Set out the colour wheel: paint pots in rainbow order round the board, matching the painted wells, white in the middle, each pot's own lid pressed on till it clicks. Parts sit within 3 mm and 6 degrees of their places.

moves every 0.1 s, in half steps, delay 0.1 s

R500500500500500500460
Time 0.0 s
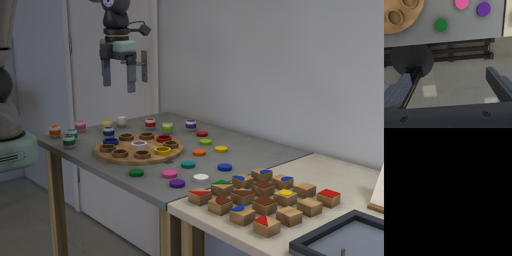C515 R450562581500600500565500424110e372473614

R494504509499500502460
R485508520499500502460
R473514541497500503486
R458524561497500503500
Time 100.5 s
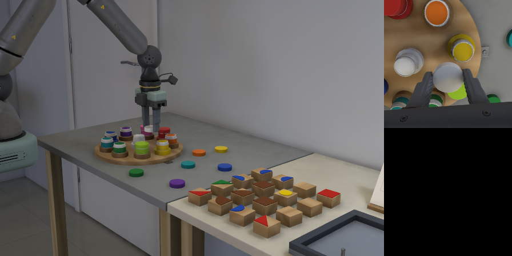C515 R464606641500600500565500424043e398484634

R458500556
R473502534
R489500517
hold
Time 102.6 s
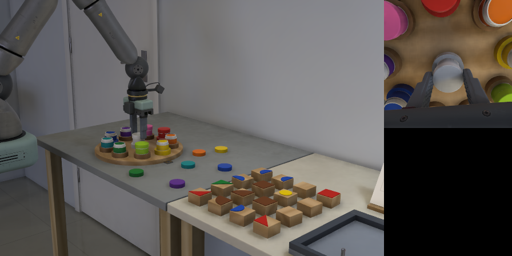C515 R455617652500600500565500424043e400487639

hold
R500500500500500500518
hold
hold
hold
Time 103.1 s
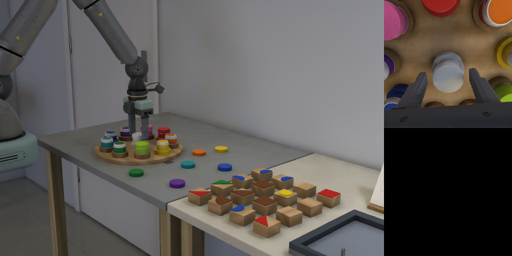C515 R455617652500600500565500424061e400487639

R500492500
R500476500
R509466493
R523470481
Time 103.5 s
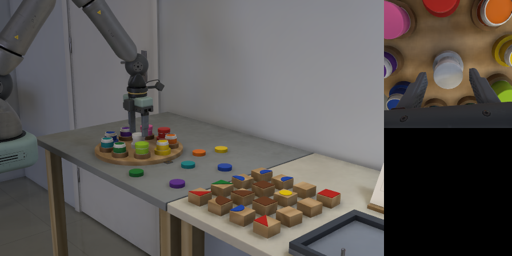C515 R456612651500600500565500424061e398485638

R542482461
R563492439
R577500428
R580502425
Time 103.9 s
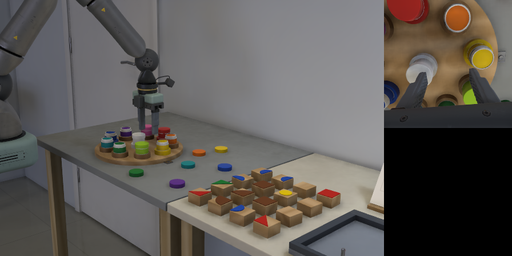C515 R469610639500600500565500424061e404488632

R580500425
R580500425
R579506426
R577512428
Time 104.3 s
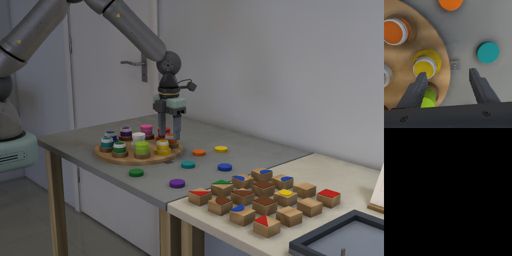C515 R487610623500600500565500424061e415496625

R563516441
R543522459
R523518479
R509508493
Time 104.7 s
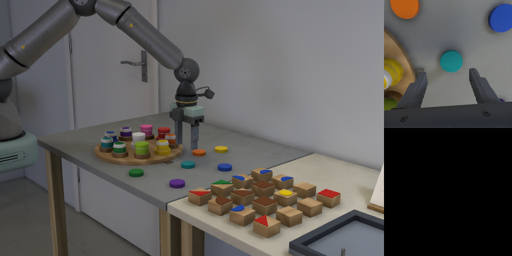C515 R497614613500600500565500424061e423504620

hold
hold
R500516500
R500532500
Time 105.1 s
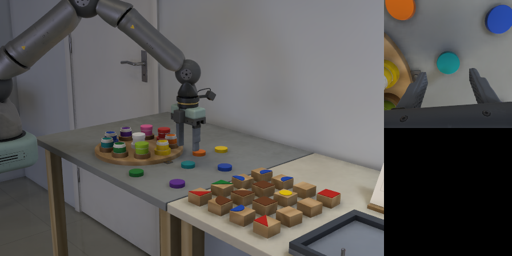C515 R497614613500600500565500424061e423504620

R500548500
R500554500
R500550500
R500536500
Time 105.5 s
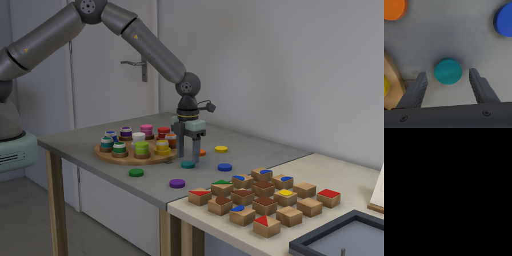C515 R497626613500600500565500424061e428510620

R500518500
R500506500
hold
R500500500500500500471
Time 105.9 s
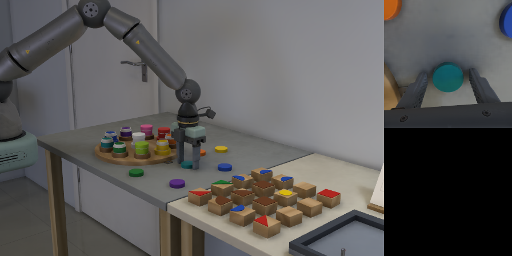C515 R497629613500600500565500424061e429512620

hold
hold
hold
R500496500
R500476500
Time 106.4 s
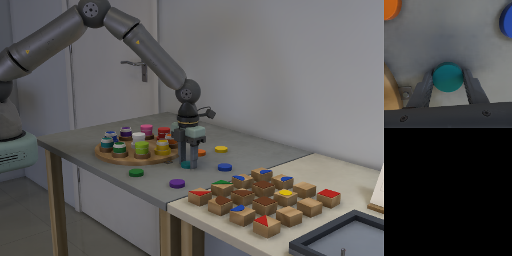C515 R497629613500600500565500424043e429511620

R500452500
R495428502
R487414506
R463420517
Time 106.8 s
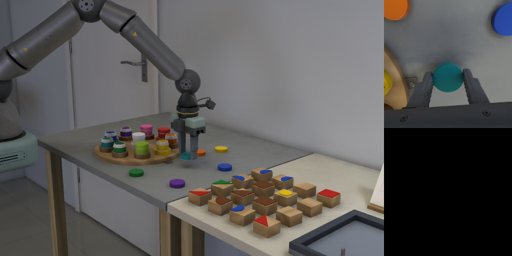C515 R496616613500600500565500424043e422503620

R435442528e440440521
R416470537
R405492543
R400500544
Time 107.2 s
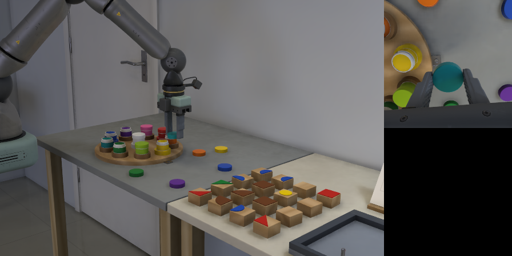C515 R481606620501600500565500424043e408490625

R400500544
R402500544
R402500544
R400500544
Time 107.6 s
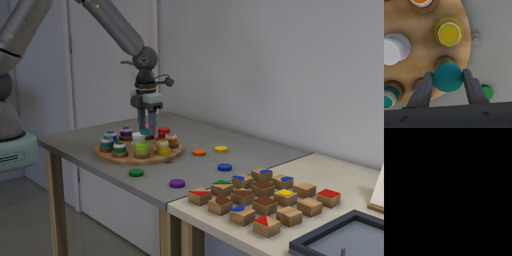C515 R462606628501600500565500424043e398484627

R401500542
R405498542
R413498538
R437500528
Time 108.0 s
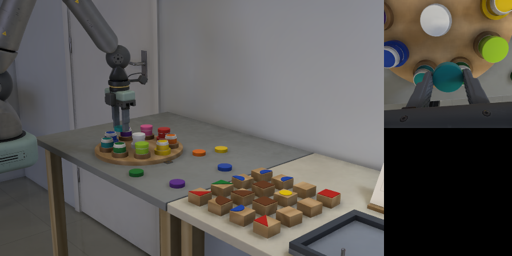C515 R438606639501600500565500424043e381476629

R460502518
R481500510
hold
hold
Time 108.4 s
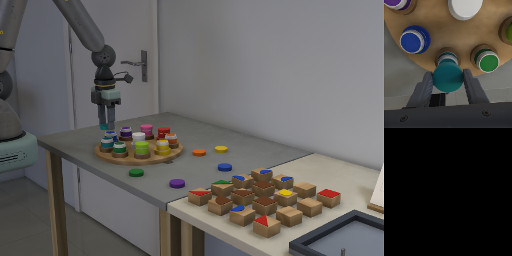C515 R430606642500600500565500424043e377475629

hold
R500520500
R498540499
R498540499
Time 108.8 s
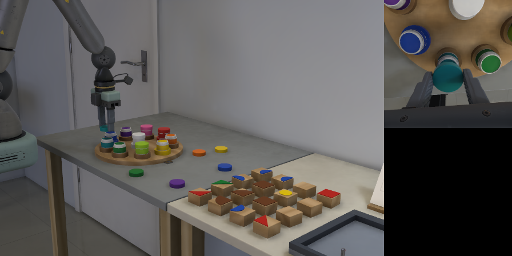C515 R430610642500600500565500424043e381476630

R501530498
R500522500
R500520500
R500520500
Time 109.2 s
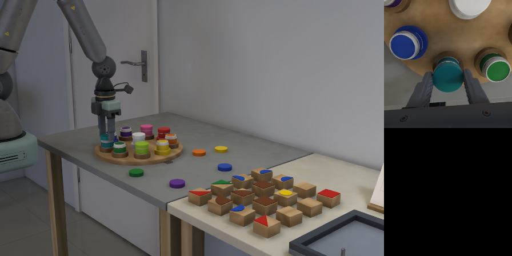C515 R430616642500600500565500424043e386479632

R500520500
R500518500
R500516500
R500508500
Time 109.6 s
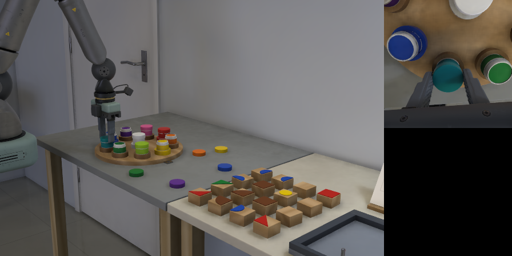C515 R430617642500600500565500424043e387479632

R500502500
R500500500
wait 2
R500500500500500500518
hold
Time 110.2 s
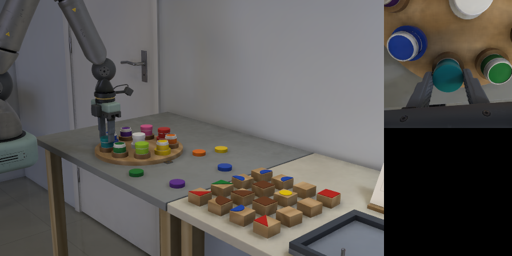C515 R430617642500600500565500424044e387479632

hold
hold
R500492500
R500476500
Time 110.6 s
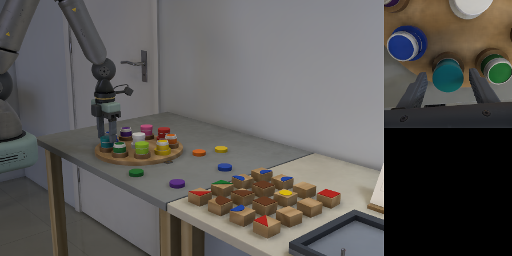C515 R430616642500600500565500424061e386479632

R506468491
R516470476
R530480454
R542492429
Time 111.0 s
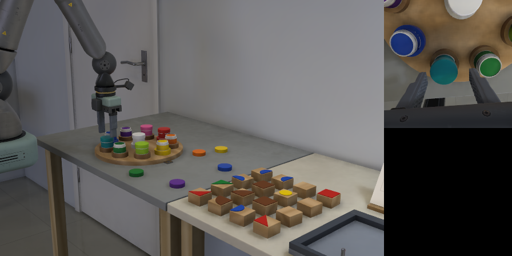C515 R431611640500600500565500424061e383477629

R552500413
R557502409
R555500406
R556500404
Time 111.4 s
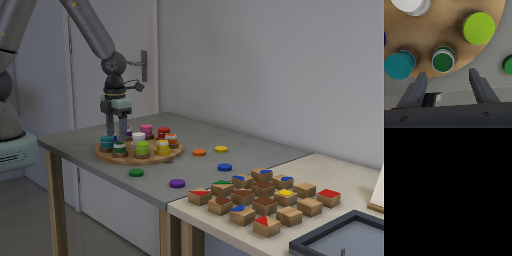C515 R444610620500600500565500424061e391479621

R555504408
R552512413
R544518429
R530522452
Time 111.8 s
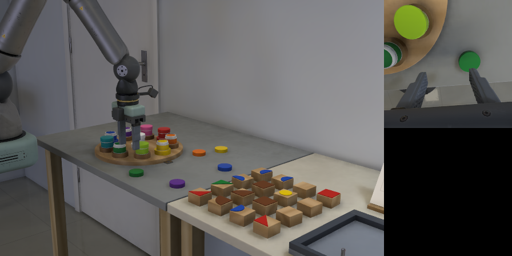C515 R456611600500600500565500424061e400484614

R517518474
R506508490
hold
hold
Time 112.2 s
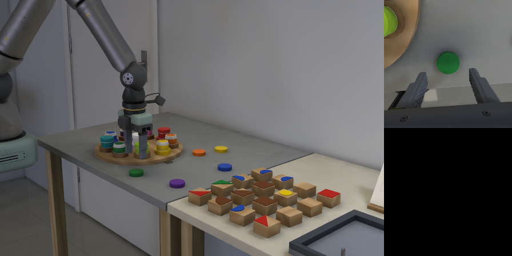C515 R459614595500600500565500424061e403487612

hold
R499514502
R499530502
R500548500
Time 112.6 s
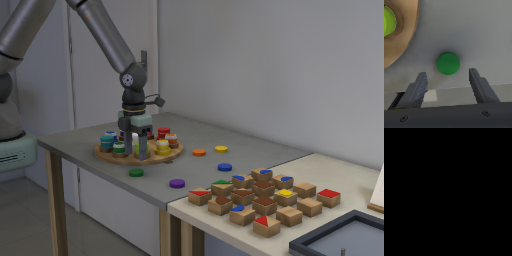C515 R459618595500600500565500424061e405488612

R500556500
R500550500
R500536500
R500518500
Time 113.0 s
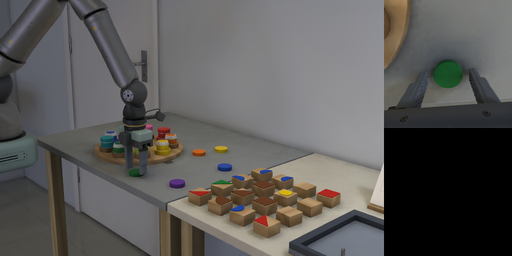C515 R459628595500600500565500424061e412493610

R500506500
hold
R500500500500500500471
hold
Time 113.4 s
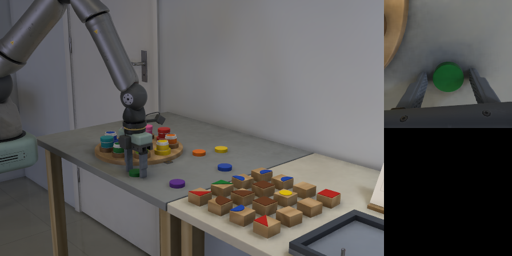C515 R459629595500600500565500424059e413494610

hold
hold
R500496500
R500476500
R500452500
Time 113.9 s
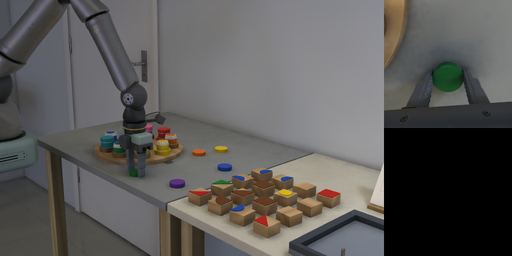C515 R459628595500600500565500424043e411493610

R497428503
R493414512
R482422540
R469442565
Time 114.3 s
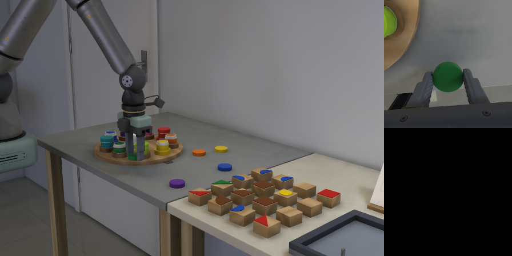C515 R458611597501600500565500424043e399483614

R459470585
R454492593
R454500593
R458500587
